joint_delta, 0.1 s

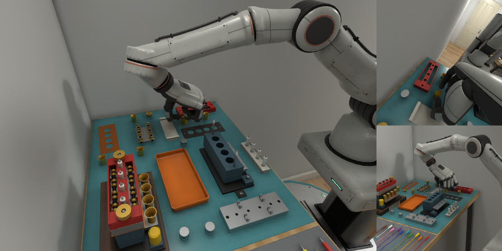R joints 8 47 60 -68 133 117, 624 -184 20, 3 -18 -98, -99 -16 0, 16, tips 24 40 155, 25 93 157, 9 62 105, -14 57 94, -30 55 84. Torso joints 415. Base. Camera 713 451 462, -13 -80 -59, -99 15 1

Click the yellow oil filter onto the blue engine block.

R500500498499504498501t500500500i500500500m500500500r500500500l500500500 B500500500
